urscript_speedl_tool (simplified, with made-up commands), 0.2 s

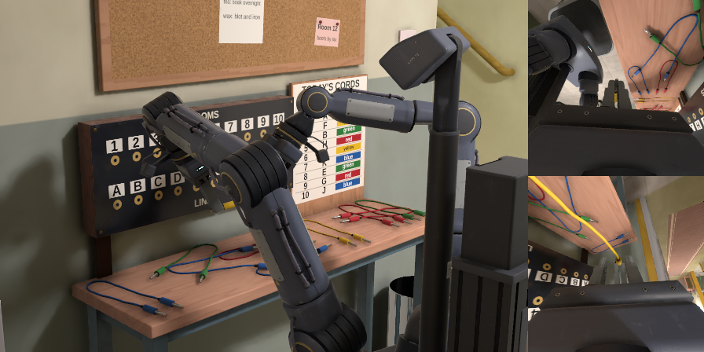R -23 404 1531, -58 79 -21, 35 1 -94, 33. L -101 430 1497, 43 89 16, -37 1 93, 5. Base. Camera 630, 0 24 97, 100 0 0

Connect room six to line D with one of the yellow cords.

right: speedl(in_tool([-0.012, 0.010, 0.011, -0.07, 0.00, -0.04]), a=5)
right: rq_move(179)
left: speedl(in_tool([0.002, 0.000, 0.000, 0.00, 0.00, 0.00]), a=5)
left: rq_move(255)
set_base([0.000, 0.000, 0.00])
